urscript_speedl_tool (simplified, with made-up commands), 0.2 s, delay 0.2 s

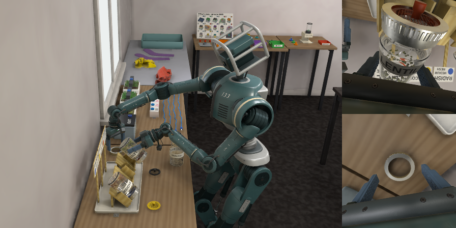R -287 1142 1924, 0 100 0, -63 1 -77, 96. L -188 1039 1727, -89 42 -18, 14 -12 -98, 76. Base. Camera 1193, 1 44 90, 100 -2 0

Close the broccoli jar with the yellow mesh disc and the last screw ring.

right: speedl(in_tool([0.000, 0.002, 0.023, 0.00, 0.00, 0.00]), a=5)
right: rq_move(33)
left: speedl(in_tool([0.011, -0.006, 0.030, 0.00, 0.00, 0.00]), a=5)
left: rq_move(103)
set_base([0.000, 0.000, 0.00])
